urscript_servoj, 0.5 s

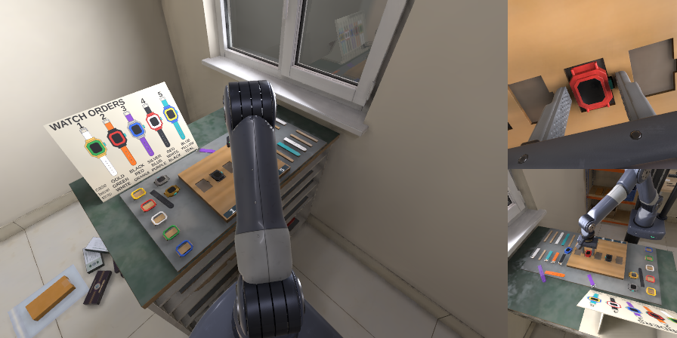R joints 36 54 62 0 64 -38, 518 -330 902, 0 0 -100, 5 -100 0, 52. Torso joints 503. Base. Head -43 46. Camera 0 97 1530, 50 -48 -72, -69 -73 0
servoj([0.6240, 0.9339, 1.0880, -0.0014, 1.1206, -0.6706])
rq_move(134)
set_torso([0.503])
set_base([0.000, 0.000, 0.0000])
set_head([-0.7590, 0.8084])

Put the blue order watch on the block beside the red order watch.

servoj([0.6718, 0.9660, 0.9385, -0.0013, 1.2399, -0.6519])
